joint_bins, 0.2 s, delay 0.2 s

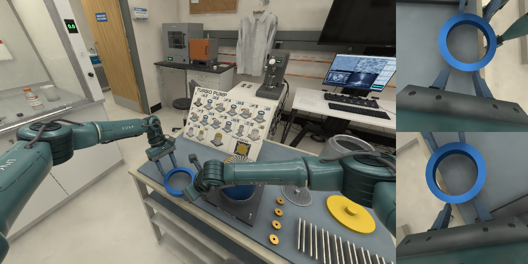R joints 81 8 -107 93 -119 51 42, 441 106 43, 26 37 -89, 82 -58 0, 52. L joints 82 37 -103 61 -60 77 -108, 523 225 50, -25 -36 -90, -83 56 0, 52. Torso joints 462. Base. Head 11 34. Camera 116 18 547, 81 16 -57, 20 -98 0

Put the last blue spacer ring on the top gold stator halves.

140 133 137 137 141 138 124 116 140 132 132 136 129 138 137 117 128 128 128 128 128 128
